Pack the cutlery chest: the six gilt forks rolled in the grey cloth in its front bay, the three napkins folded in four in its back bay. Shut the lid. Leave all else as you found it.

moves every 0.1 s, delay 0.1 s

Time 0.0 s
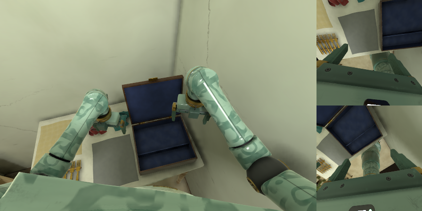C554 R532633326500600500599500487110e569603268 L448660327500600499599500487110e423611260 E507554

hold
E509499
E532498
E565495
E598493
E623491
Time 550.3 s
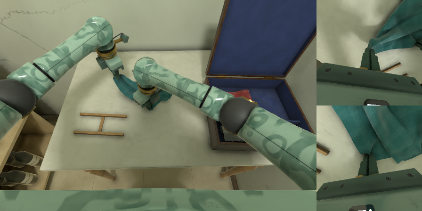C558 R493642334500600501568500573004e552584292 L457625360500600507560505420002e418572296 E500558

hold
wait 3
R501502500500500500505
hold
hold
hold
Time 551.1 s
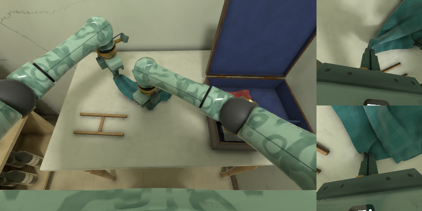C558 R493642334500600501568500574002e552584292 L457624360500600507560505420002e418572296 E500558

hold
R506490498500498500500 L502491497500497500500
R512479497501496500500 L505482494500494500500
R514472497501495500500 L506477492500493500500
R515471496501494499500 L506478491500493499500
R515471496501494499500 L506479491500493499500
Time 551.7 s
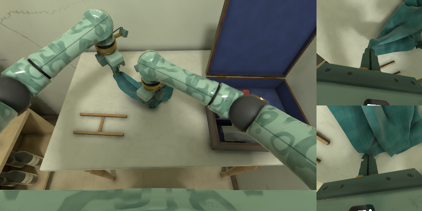C558 R497633333499600502563499578002e557583293 L459617358500600507567505426002e416570296 E500558

R515471497501494499500 L506479491500493499500
R516471496501493499500 L507479491500492499500
R516470496501492499500e518490505 L508480490500491499500
R517470496501491499500 L509479489500490499500
R518470497501491499500 L509479489500490499500e498490503
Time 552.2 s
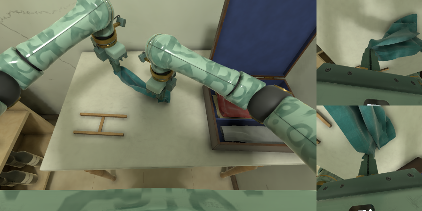C558 R506618331500600505552496585002e568578296 L463606353501600508577504437002e413565298 E500558

R518470496501491499500 L509480489501490499500
R519469496501491499500 L510480488501491499500
R519469496501491499500 L510480487500491499500
R518470496501492499500 L510480487500490499500
R518470496501491499500 L510480486500490499500
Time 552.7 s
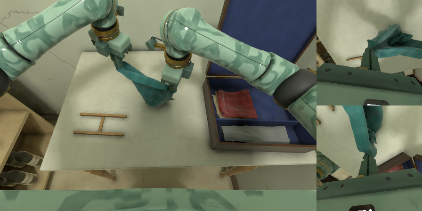C558 R515602329500600508537492593002e579568300 L468595347501600509588504452002e412558299 E500558

R518470495501491499500e518481502 L510480486500491499500
R517471495501491499500 L510480485500491499500
R517472495502492499500 L509479484501490499500
R516472494501492499500 L509478483500490499500
R515473493500493499500e518472499 L509479482499490499500
